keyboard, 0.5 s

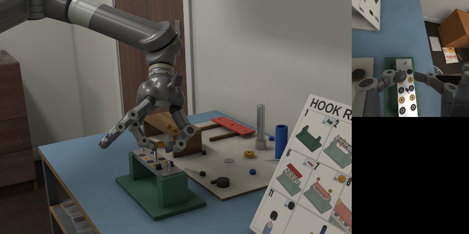R -54 414 1048, -3 79 -61, -91 -27 -30, 16, tips 0 -21 157, 30 123 158, 0 18 159, -30 124 158. Base. Camera 540, -2 31 95, 100 5 0

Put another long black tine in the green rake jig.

> d13 f9 w18 i6 q23 j16 x16 thumb 0 3 -1 index 0 -2 1 middle 0 -5 -2 ring 0 1 -1
